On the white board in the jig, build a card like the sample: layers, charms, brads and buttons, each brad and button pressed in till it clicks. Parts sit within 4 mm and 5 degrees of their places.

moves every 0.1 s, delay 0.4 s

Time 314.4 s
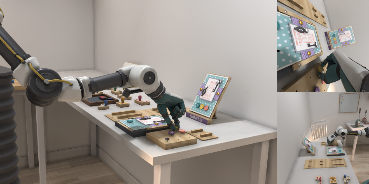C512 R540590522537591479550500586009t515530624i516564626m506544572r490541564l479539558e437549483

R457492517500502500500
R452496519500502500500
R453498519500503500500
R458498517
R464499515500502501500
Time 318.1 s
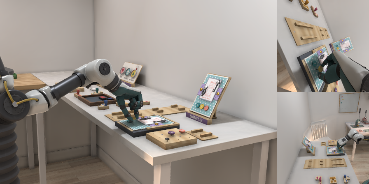C512 R502586536533593482560494580009t515530624i515564625m507544570r490541563l479539557e412564480

R499503501
R499502500
hold
hold
hold
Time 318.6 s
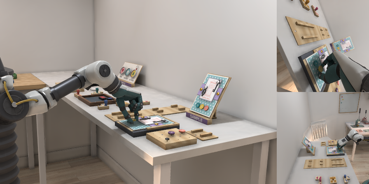C512 R502589536533593482560494580009t515530624i515564625m507544570r490541563l479539557e411564480

Rt499502500i500498500
Rt499500500i500499500
Rt500498500i500502500
Rt501496500i500504500
Rt501494500i500507500m500500501r500500501l500500501
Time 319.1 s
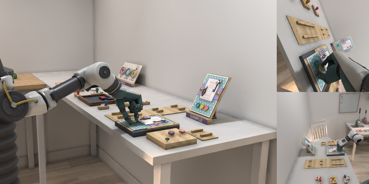C512 R502589536533593482560494580009t515530624i515564625m507544570r490541563l479539557e411564480

Ri500505500m500500502r500500502
Rl500500502
Rm500500502r500500502
Rm500500502
Rl500500501
